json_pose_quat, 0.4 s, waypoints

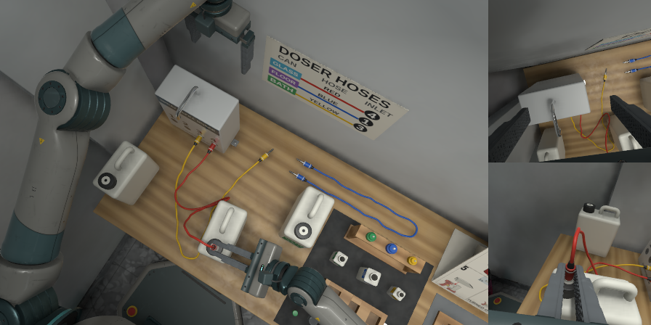R 386 4 1024, -20 86 -47, 97 23 2, 15. L 752 239 1264, 0 0 -100, 0 -100 0, 128. Camera 422 -56 2000, 20 13 -97, 57 -82 0
{"right": {"position": [0.386, 0.004, 1.024], "rotation": [0.399, -0.529, -0.676, -0.323], "gripper": 0.015}, "left": {"position": [0.752, 0.239, 1.264], "rotation": [0.000, -1.000, 0.000, 0.001], "gripper": 0.128}}

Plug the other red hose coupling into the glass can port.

{"right": {"position": [0.386, 0.004, 1.026], "rotation": [0.390, -0.536, -0.684, -0.305], "gripper": 0.000}, "left": {"position": [0.753, 0.239, 1.263]}}
